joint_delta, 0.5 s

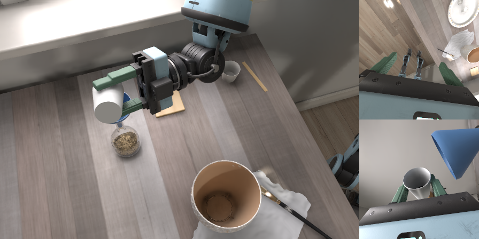R joints 58 96 -81 101 -52 -63 84, 448 -692 265, 85 -50 16, 33 27 -90, 52. L joints 136 10 -92 82 114 -96 73, 466 -1 416, 0 0 -100, 0 -100 0, 110. Torso joints 452. Camera 646 -442 745, -41 -22 -88, -47 88 0

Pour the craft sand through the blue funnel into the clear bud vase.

R499498498496497494514498
